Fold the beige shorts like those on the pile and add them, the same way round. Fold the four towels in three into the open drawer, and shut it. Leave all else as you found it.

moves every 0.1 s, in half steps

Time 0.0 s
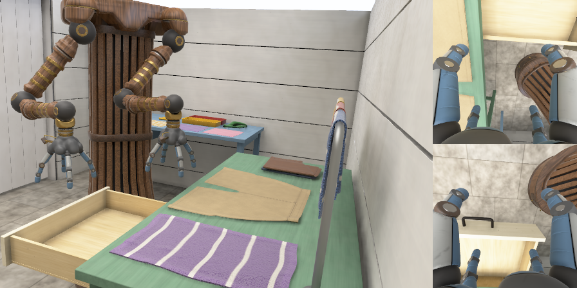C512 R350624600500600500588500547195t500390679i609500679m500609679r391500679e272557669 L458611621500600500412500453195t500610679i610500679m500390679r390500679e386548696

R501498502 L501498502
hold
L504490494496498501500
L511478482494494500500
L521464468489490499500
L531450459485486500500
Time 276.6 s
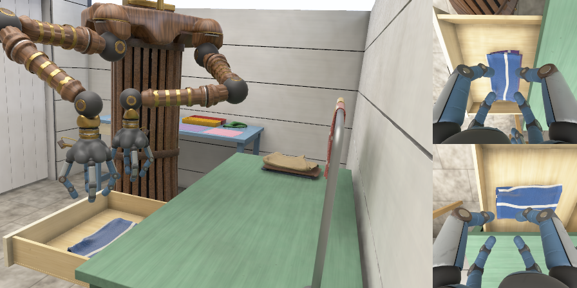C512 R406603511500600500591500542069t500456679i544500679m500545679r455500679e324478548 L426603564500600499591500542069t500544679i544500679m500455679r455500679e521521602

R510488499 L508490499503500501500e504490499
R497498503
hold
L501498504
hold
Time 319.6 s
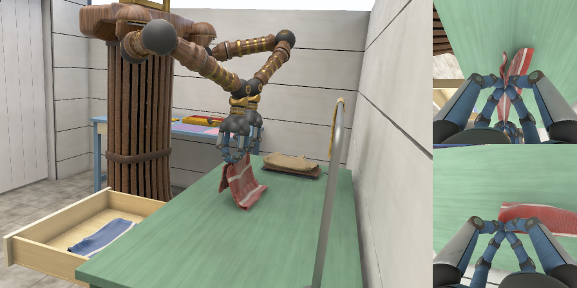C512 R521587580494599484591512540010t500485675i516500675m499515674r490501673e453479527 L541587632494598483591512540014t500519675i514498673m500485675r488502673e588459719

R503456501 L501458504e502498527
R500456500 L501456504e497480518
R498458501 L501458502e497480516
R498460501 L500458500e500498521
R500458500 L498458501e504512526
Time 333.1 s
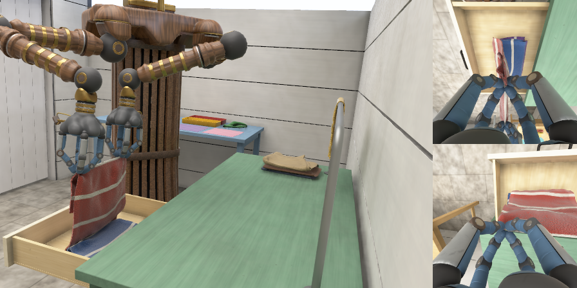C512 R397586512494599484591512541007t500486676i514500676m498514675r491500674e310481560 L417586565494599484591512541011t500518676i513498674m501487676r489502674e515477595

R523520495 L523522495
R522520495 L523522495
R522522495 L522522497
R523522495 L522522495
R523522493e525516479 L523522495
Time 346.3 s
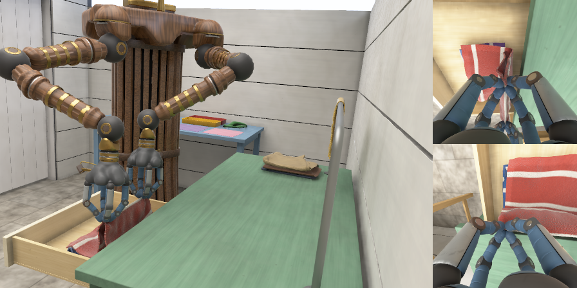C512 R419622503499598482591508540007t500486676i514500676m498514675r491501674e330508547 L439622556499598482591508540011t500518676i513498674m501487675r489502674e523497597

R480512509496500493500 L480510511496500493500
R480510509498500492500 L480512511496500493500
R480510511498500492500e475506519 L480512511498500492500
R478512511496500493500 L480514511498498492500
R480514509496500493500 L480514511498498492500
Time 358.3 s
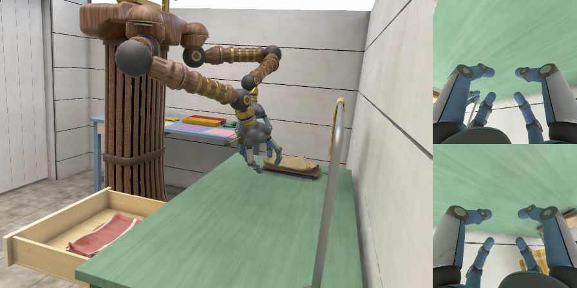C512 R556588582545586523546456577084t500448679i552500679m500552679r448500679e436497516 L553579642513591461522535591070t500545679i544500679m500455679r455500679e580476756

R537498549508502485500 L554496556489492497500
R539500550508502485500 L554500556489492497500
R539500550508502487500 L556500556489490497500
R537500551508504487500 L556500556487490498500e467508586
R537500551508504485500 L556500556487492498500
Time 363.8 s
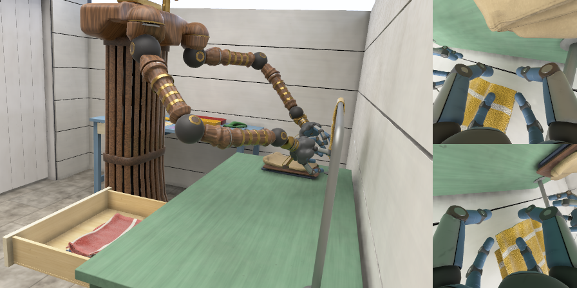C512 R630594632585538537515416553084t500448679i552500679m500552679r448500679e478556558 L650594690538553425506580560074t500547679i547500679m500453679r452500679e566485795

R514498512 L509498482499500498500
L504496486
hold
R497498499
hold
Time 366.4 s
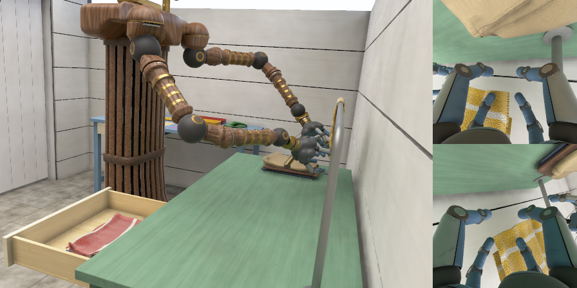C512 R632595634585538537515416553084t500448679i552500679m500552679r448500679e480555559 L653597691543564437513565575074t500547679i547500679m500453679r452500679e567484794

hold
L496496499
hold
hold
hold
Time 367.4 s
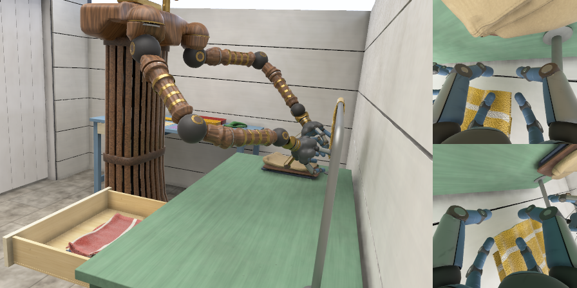C512 R632595634585538537515416553084t500448679i552500679m500552679r448500679e480555559 L653596691543564437513565575074t500547679i547500679m500453679r452500679e567484794

hold
hold
hold
hold
hold
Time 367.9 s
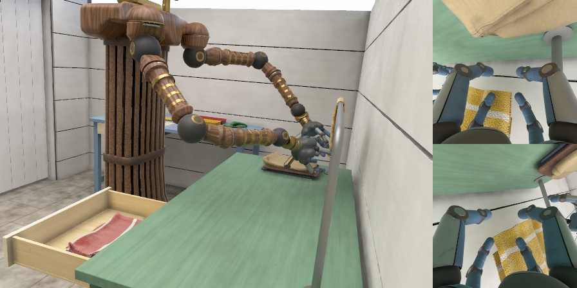C512 R632595634585538537515416553084t500448679i552500679m500552679r448500679e480555559 L653596691543564437513565575074t500547679i547500679m500453679r452500679e567484794

hold
hold
R500494500t500502500i497500500m500498500r502500500 L494494494498500501500
R503492501i496500499m500495499r505500499 L495490491494500502500
R501490504t500506498i490500497m500489497r511500497 L494488489492500502500
R501490504t500504500i496500500m500495500r505500500 L494490489492500502500t500497500i497500500m500503500r503500500
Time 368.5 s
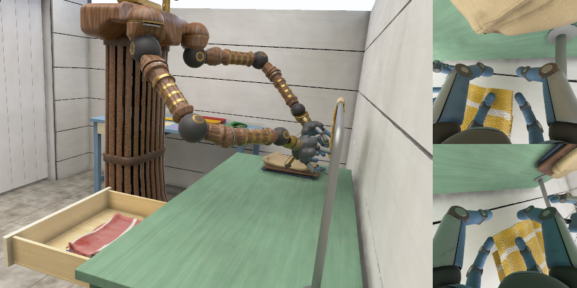C512 R633594634585538537515416553077t500450678i548500678m500548678r453500678e481555560 L653595689542562434512568572074t500547679i547500679m500453679r452500679e567483794

R501490504t500504501i497500501m500497501r503500501 L494490489492500502500t500497499i496500499m500504499r504500499
R501492502t500502501i498500501m500498501r502500501 L496488489494500502500t500493498i491500497m500509497r509500497
R499494503t500504500i496500500m500497500 L496486489494500502500t500496500i496500500m500503500r503500500
R498494501t500502499i498500499m500497499r503500499 L496488489492500502500t500499500i498500500m500502500r502500500
R499494498t500506498i493500497m500492497r508500497 L498492492492500502500t500496499i494500499m500506499r506500499
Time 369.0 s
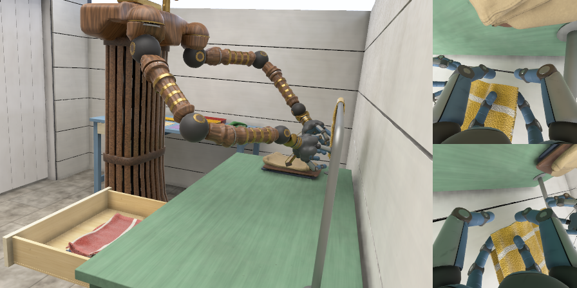C512 R634592635585538537515416553067t500456679i543500678m500543679r458500679e482554560 L652592687541559430510573568063t500542678i541500678m500459678r458500678e567483793

R499494498t500504500i496500500m500496500r505500500 L499494496492500502500t500497501i498500501m500502501r502500501
R500494500i498500501r503500501 L499494498492500502500t500497501i497500501m500502501r502500501
R500494500t500504501i497500502m500499502r501500502 L497496499494500502500t500498502i498500502m500501502r501500502e509494482
R499494498m500497501r504500501 L497496499494500502500t500495500i496500500m500504500r504500500e508498485
R497494497t500504500i496500500m500496500r505500500 L499494496492500502500t500494500i495500500m500505500r505500500e508500485
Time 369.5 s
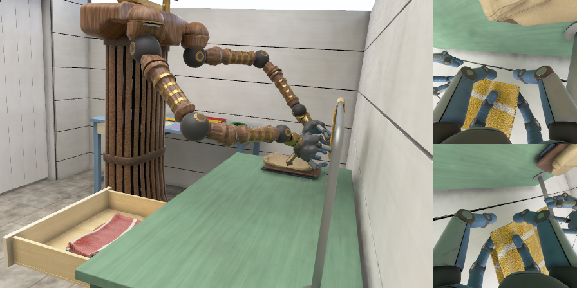C512 R635591635585538537515416553056t500462679i538500679m500538679r463500679e483554560 L653591686540555427508577563055t500537679i537500679m500463679r462500679e568482792

R497494499t500504500i495500500m500495500r506500500 L499496498492500502500t500494500i494500500m500505500r505500500
R499494498t500504500i495500500m500495500r506500500 L499494498494500502500t500495500i495500500m500505500r504500500
R499496498t500504500i495500500m500495500r505500500 L499496498496500501500t500495500i495500500m500505500r505500500
R499494498t500504500i495500500m500495500r506500500 L499494496t500494500i494500500m500505500r505500500
R497494499t500504501i495500500m500495500 L499494496i495500500m500505500r505500500
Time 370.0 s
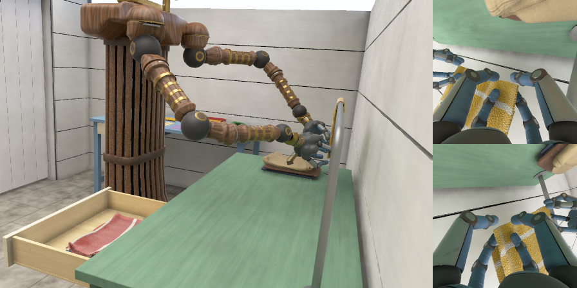C512 R635590634585538537515416553043t500468678i532500679m500531679r471500679e483553559 L653591686539553424507580559039t500528679i529500679m500470679r469500679e568482791

R497494499t500504500i495500500m500495500r506500500 Lt500495500i494500500m500505500r505500500
R499494498t500505500i495500500m500495500 L499494498m500505500r505500500
R499494498t500506500i495500500m500494500r506500500 L499494498t500495500i494500500m500505500r505500500
R499494498i495500500m500495500 L499494498m500505500r505500500
Rt500505500i495500500m500494500r506500500 L499494498t500495500i494500500m500506500r505500500
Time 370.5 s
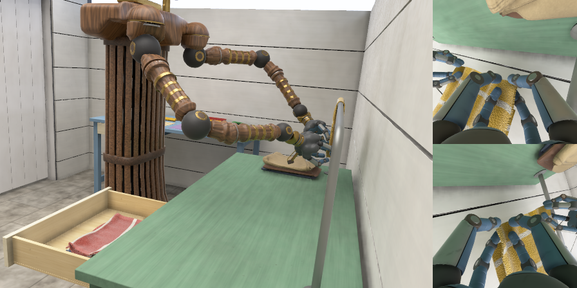C512 R636589634585538537515416553028t500475679i525500679m500524679r478500680e484552559 L654590685539553424507580559025t500522679i522500679m500477679r476500679e569481790

R499494498t500505500i495500500m500494500 L499494498m500506500r505500500
Rt500505500i494500500m500494500r506500500 L499494498t500495500i494500500m500506500r506500500
R497494499t500505500i494500500m500494500 L499494498m500505500r506500500
R498494501i497500499m500498499r502500499 L499494498t500497498i496500498m500504498r503500498
Rt500506497i492500495m500491495r509500495 Lt500492496i489500494m500511494r510500494
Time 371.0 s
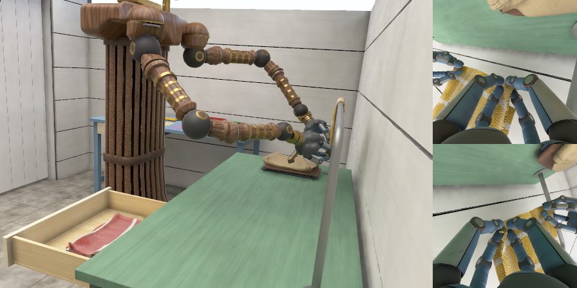C512 R636588634585538537515416553014t500482679i517500679m500516680r484500680e484551559 L655589685539553424507580559012t500516679i515500679m500484679r483500679e569481789

R497498499t500510494i486500492m500485491r516500491 Lt500490495i486500493m500514493r513500493
Rt500511493i484500491m500482490r518501490 Lt500491496i488500494m500513494r513500494
Rt500511494r517501490 Lt500490495i488500493m499515492r515500492
Lt500490494i489500493m499515491r516500491
hold
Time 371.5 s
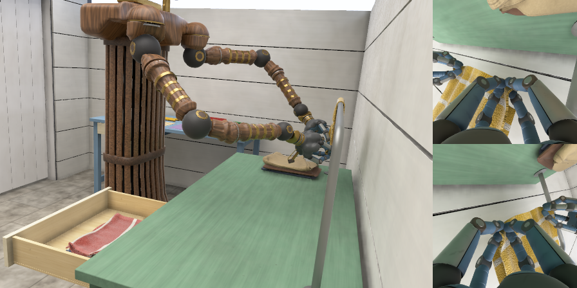C512 R636588634585538537515416553008t500485677i509499674m502513677r488499677e484551559 L655589685539553424507580559005t500512678i508500676m501488678r485500678e569480789

Li489500493
Lt500490494m499515491
hold
hold
hold
hold
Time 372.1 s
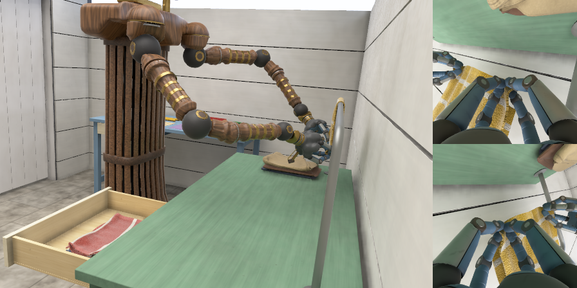C512 R636588634585538537515416553007t500485678i509499674m502513677r488499677e484551559 L655589685539553424507580559005t500512678i508500676m501488678r485500678e569481789

hold
hold
hold
hold
R481486500501502504500 L482484502499500498500
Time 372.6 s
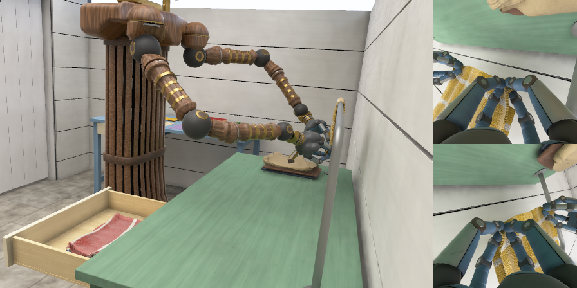C512 R636588634584539537515416553007t500485678i509499674m502513677r488499677e484551559 L654588685539553424507580559005t500512678i508500676m501488678r485500678e569481789

R465474501503502510500 L466472505497502499500
R456466501501502510500 L458466505497502499500
R458468499501504510500e495480477 L458466501497502497500
R463470495502504512500e497478478 L461470496
R468472491502502512500e499476477 L466472492497504499500
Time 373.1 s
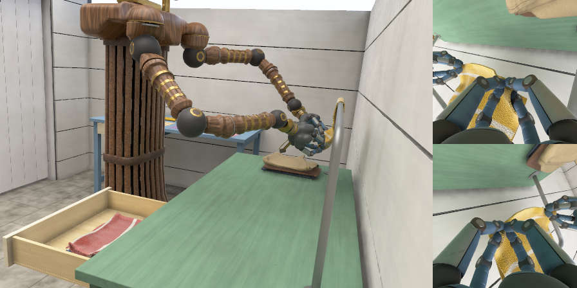C512 R625580633581546535526418550007t500485678i509499674m502513677r488499677e480549553 L644580686539550423509581557005t500512678i508500676m501488678r485500678e563480800

R470474491503502510500e497476478 L470472491
R470474486502502508500e495478478 L471472488
R471472482 L472472484
R470472480499500504500 L471472482501500502500
R471474476 L470472478501500504500
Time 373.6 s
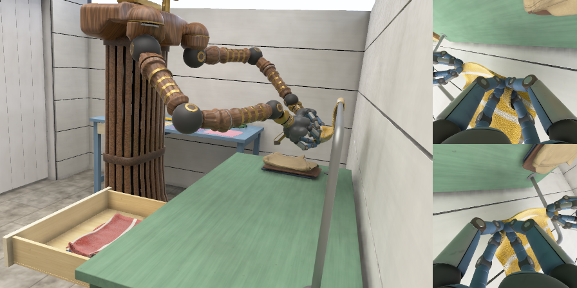C512 R618573629579551534531419549007t500485678i509499674m502512677r488499677e476544547 L638573682538551422509581557005t500512678i508500676m501488678r485500678e559478805

R472472473501500502500 L470472472
R471474469501500504500 L471474469501500502500
R472474467501500504500 L473474469501500504500
R472474465 L472476467
R472476465501500502500 L472476465501500502500
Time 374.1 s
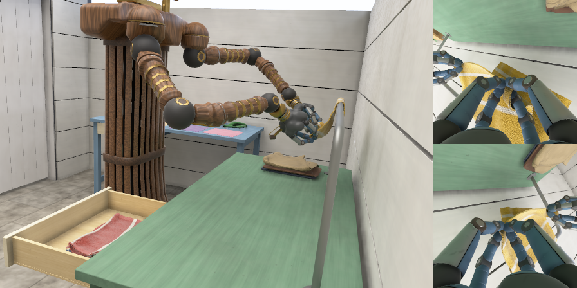C512 R611567621578552534533419549007t500485678i509499674m502512677r488499677e470540540 L631567674536552423506581558005t500512678i508500676m501488678r485500678e558478807

R474478464501500504500e483466472 L472478465501500502500
R476480464501500504500 L476478466501500502500
R478482463 L476482464501500502500
R479482462501500502500 L478484463503500501500
R478484465501500504500 L478482463503500501500
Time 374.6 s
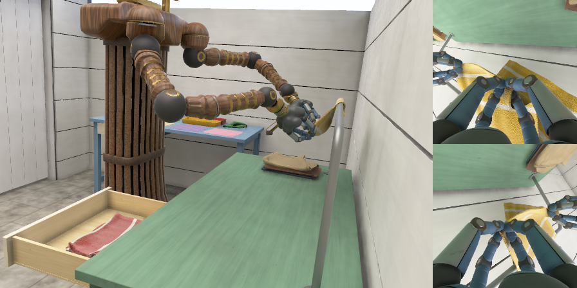C512 R605562611577554534535420548007t500485678i509499674m502512677r488499677e463533533 L625562664536554424505580560005t500512678i508500676m501488678r485500678e558484806

R478484463 L478482465501498502500e512524486
R478484463501500502500 L478484465501498502500e512530484
R478484463499500503500 L478486463501500502500e514526479
R479486462499500503500 L479486462501500502500e516516478
R479488462501500502500 L479488462e517514476
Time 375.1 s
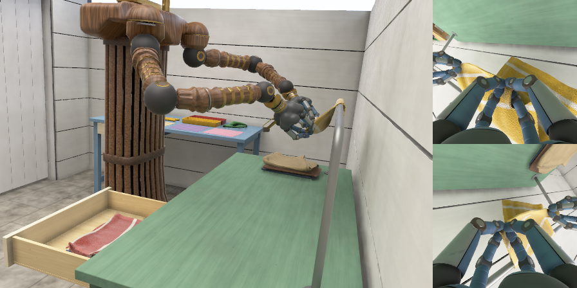C512 R600559601576556534537421548007t500485678i509499674m502512677r488499677e455526527 L620559655535556425502580560005t500512678i508500676m501488677r485500678e561490803

R479490461501500504500 L479488461501500502500e518520471
R480484458 L479484461503500501500e518516471
R479490461501500502500 L478488459e521514466
R481490460501500502500 L478490459501498502500e521512466
R480490458501500502500 L480490458e521512462
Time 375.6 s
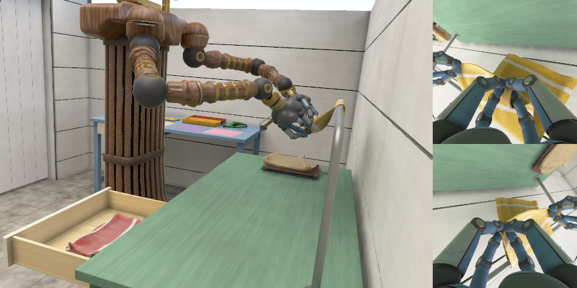C512 R595556591575557534539421547007t500485678i509499674m502512677r488499677e448521523 L615556644535557426501579561005t500512678i508500676m501488677r485500678e565494796

R483492459501500502500 L483492461e519514462
R488496476 L488496476e513508475
R496498493 L494498494500500500500e506502487
Le503502495
hold
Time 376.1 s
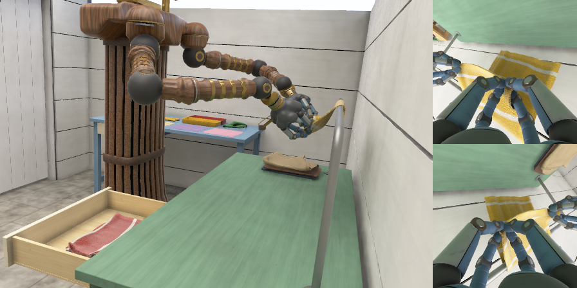C512 R593555585574558534540421547007t500485678i509499674m502512677r488499677e444518521 L613555639535558426500579561005t500512678i508500676m501488677r485500678e567496792

hold
hold
hold
R497498503 L499498503
hold
hold
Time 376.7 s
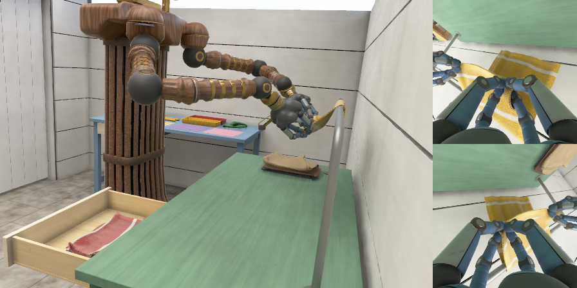C512 R593555585574558534540421547007t500485678i509499674m502512677r488499677e444518521 L613555639535558426500579561005t500512678i508500676m501488677r485500678e567496792

hold
hold
hold
R480504504501502504500 L480506504501500504500
R461510508502502508500 L461512508502500508500
R453512511503500510500e479494494 L452512509505500509500
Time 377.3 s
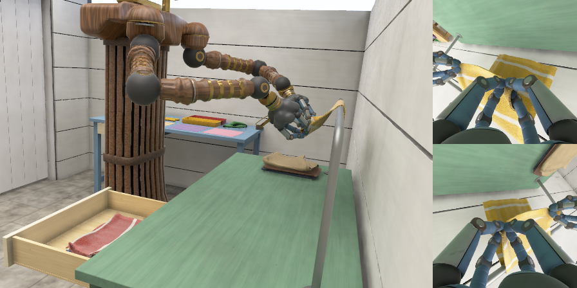C512 R589557586573559534542422546007t500485678i509499674m502512677r488499677e441519521 L609557640533559426498578562005t500512678i508500676m501488677r485500678e567497793

R452514509503500510500e481490493 L455512510505500509500
R454514508503498510500 L455514510503500510500
R457516510503498510500 L455516510503500510500
R460514513503500510500 L458516512503500510500
R458516512504500511500 L458516514504502511500
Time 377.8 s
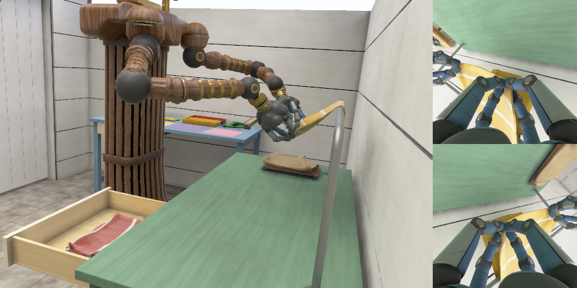C512 R577561588568564536549424544007t500485678i509499674m502512677r488499677e435518520 L597561643528564429491576565005t500512678i508500676m501488677r485500678e565498795

R458516514504500511500 L459516515504502511500
R458516514503500510500 L459516515505500509500
R459518515503498510500e485496499 L459518515505500509500e501496504
R459518515503498510500e487494498 L459518515503500510500e499492503
R459518515504500511500e489498499 L461518517503500510500e497496505
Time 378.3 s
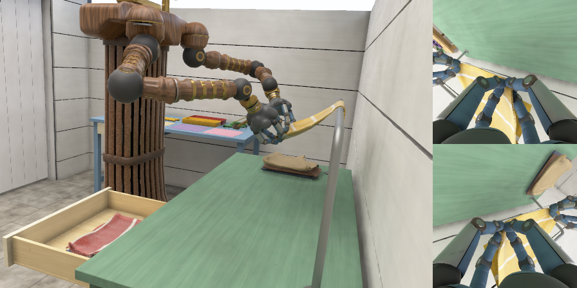C512 R566566592561569538555428541007t500485678i509498674m503512677r488499677e429518519 L586566647522569431484572567005t500512678i508501676m501488677r485500678e564498798

R460520513504500511500e487500498 L461520517503502510500
R461520515503500510500e487498498 L459520517504502511500
R461520515503500510500e487502500 L459520517506500511500
R461520515504498511500 L461520515505500509500
R461520515504498511500 L461520515503500510500
